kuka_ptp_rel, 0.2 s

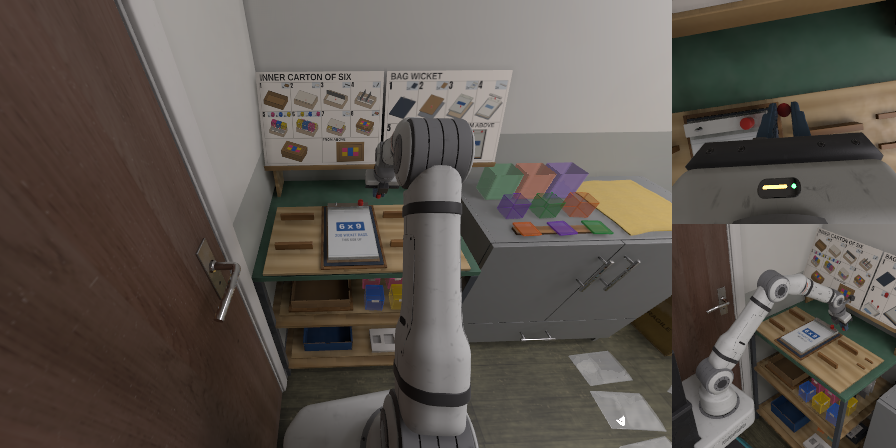R joints 12 38 85 0 31 0, 752 -142 86, 44 -9 -90, -19 -98 1, 19. Torso joints 389. Base. Camera 6 136 628, 74 -12 -66, -16 -99 0

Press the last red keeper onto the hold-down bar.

PTP_REL {A1 -3.90, A2 -0.90, A3 1.04, A4 -2.29, A5 -0.11, A6 4.42}
GRIP(0.0)
